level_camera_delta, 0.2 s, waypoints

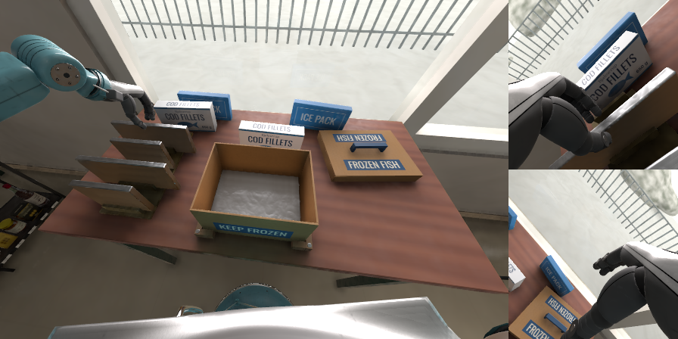R 275 -13 318, 0 100 0, -6 0 100, 96, tips 15 -12 123, 21 106 124, 4 106 125. L -329 325 428, 0 100 0, -13 0 -99, 27, tips 16 -26 124, 21 -68 126, 4 -67 125. Base. Head -4 53. Camera 459, 0 80 60, 100 0 0

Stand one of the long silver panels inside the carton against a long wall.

R500500500 L500512500500500500499t500499500i500500500m500499500 B500500500 E500499
